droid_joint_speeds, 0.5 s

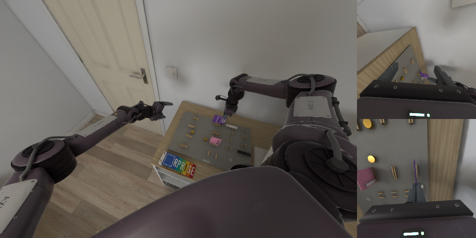R joints 84 67 -114 64 -62 11 46, 456 -552 111, -1 2 -100, 69 -72 -2, 1. L joints 71 3 -101 51 -17 16 -27, 623 -196 184, 24 -80 -55, 5 -56 83, 96. Torso joints 899. Base. Head -26 52. Camera 126 -37 753, 56 -27 -79, -44 -90 0

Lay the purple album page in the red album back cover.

[0.02, -0.11, 0.36, 0.12, -0.41, 0.43, 0.70, 1.00, 0.01, 0.04, -0.02, 0.38, 0.04, -0.33, 0.11, 0.12, 0.001, 0.000, 0.000, 0.000, 0.00, 0.00]
